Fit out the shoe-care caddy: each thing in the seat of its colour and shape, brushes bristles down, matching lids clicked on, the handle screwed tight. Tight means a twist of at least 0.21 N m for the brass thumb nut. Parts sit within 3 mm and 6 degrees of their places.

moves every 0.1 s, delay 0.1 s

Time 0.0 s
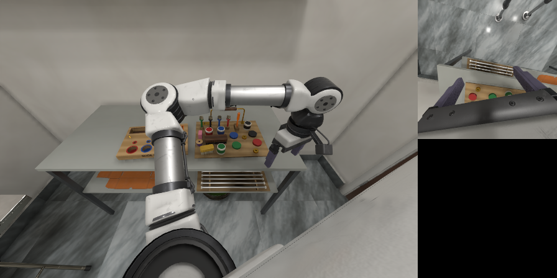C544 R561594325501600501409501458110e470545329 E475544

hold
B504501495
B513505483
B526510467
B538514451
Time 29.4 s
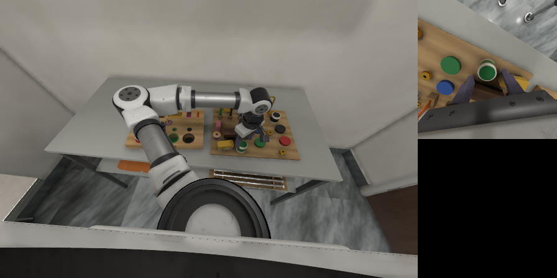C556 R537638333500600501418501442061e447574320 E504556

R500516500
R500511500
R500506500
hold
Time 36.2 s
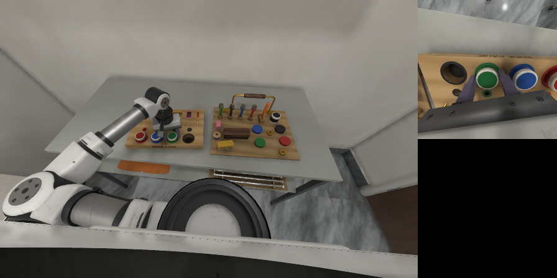C556 R454644343500600500404500474054e411586263 E504556

hold
hold
R500490500
R501478500
R503464501
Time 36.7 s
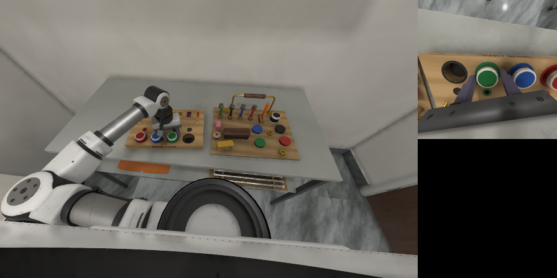C556 R454641343500600500404500474054e411585263 E504556

R508456502500500500507
R518457505
R530465508500499500500
R542478511500498500500e510489534
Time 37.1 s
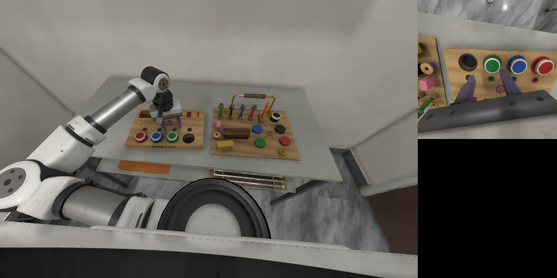C556 R459625344500600500404501474055e412577266 E504556

R550488513500496500500
R555494514500495500500
R557496515500494500500
R558497515500495500500
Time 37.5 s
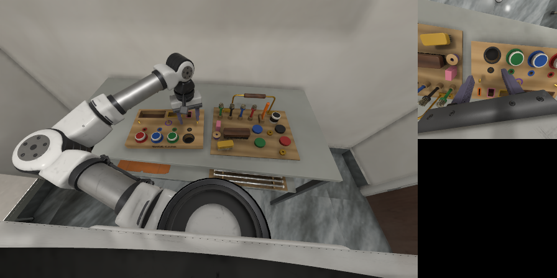C556 R480619350500600500405500468061e417572281 E504556

R557497515500495500500
R557497515500495500500
R557497515500494500500
R557496515500494500500
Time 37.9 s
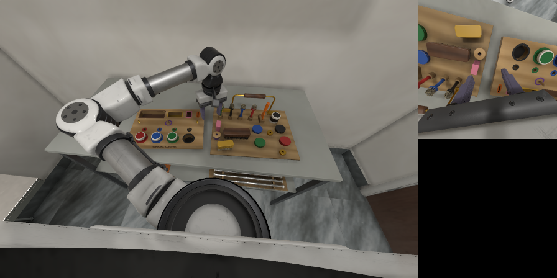C556 R503618356500600500408500461061e428569301 E504556

R557496515500495499500
R557496515501495499500
R558497515501495500500
R558497515501495500500
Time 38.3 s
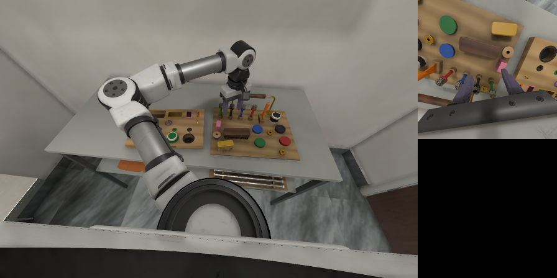C556 R527617362500600500411500454061e445566317 E504556

R557497515500495500500
R557496516500495500500
R557497516501495500500
R557499515501494499500
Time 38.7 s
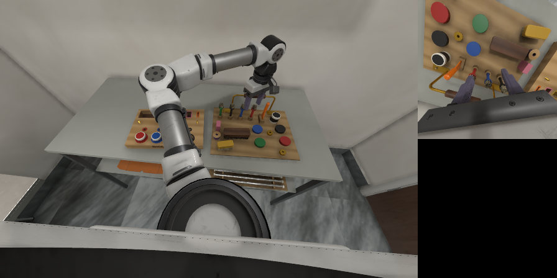C556 R550615369500600500415500448061e466564329 E504556

R557501515501495499500
R556506515501497500500
R553512515501498500500
R545519513
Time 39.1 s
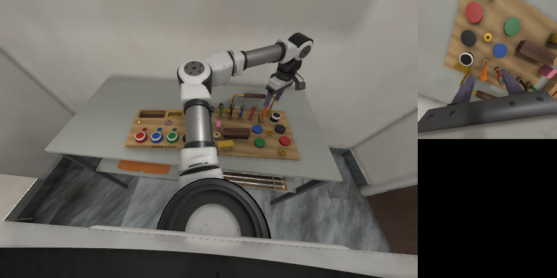C556 R573616375500600500418500443061e489564335 E504556

R536525511
R526532508
R517536505
R509532502
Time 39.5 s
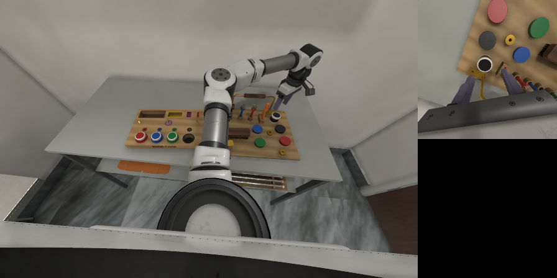C556 R587627378500600500419500442061e506570336 E504556

R503523501
R501513500
hold
R499501500
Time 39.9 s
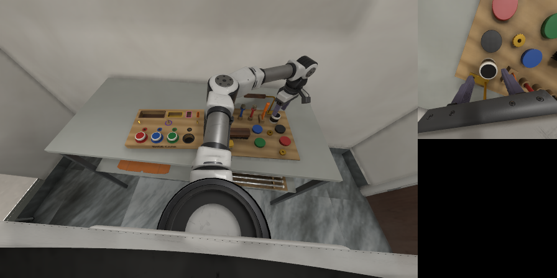C556 R589636379500600501418501442061e508575336 E504556

hold
hold
hold
R499506499
R498512499
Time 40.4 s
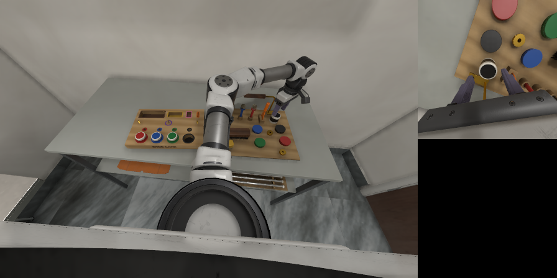C556 R588636379500600501418501442061e508575337 E504556

R498518499499501500500
R499519500
R500516500
R500511500
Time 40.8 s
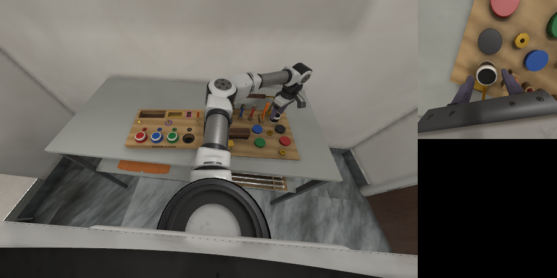C556 R588643379500600500418500443061e507578337 E504556

hold
R500502500
hold
hold
R500500500500500500480
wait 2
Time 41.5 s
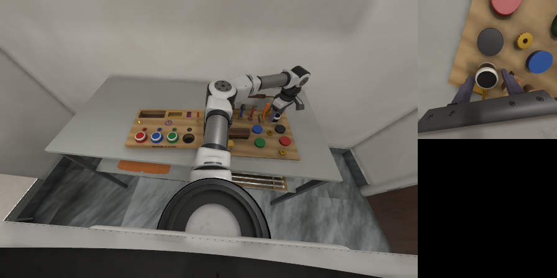C556 R588645379500600500418500443061e507579337 E504556

hold
hold
hold
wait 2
R500490500
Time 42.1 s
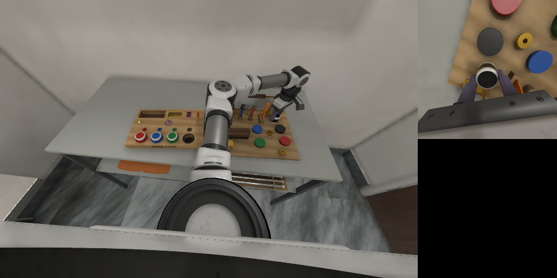C556 R588645379500600500418500443045e507579337 E504556

R500478500
R499462500
R498452499
R496445499
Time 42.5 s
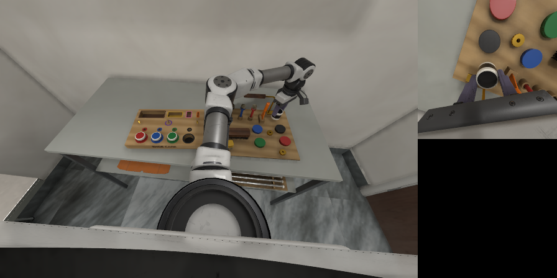C556 R588634379501600500418501443045e507575337 E504556

R493444498
R488447497
R484452495500500500500
R479464494500501500500
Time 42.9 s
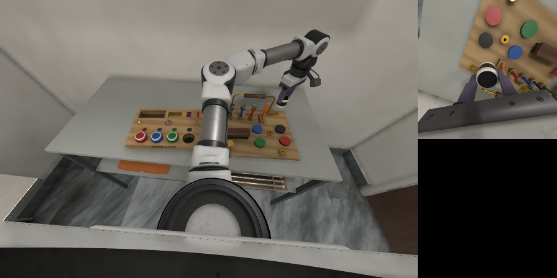C556 R584612377501600500418501443045e504564336 E504556

R474476492500503500500
R467492490500505500500
R460502488500507500500
R453510486499509500500e450508495
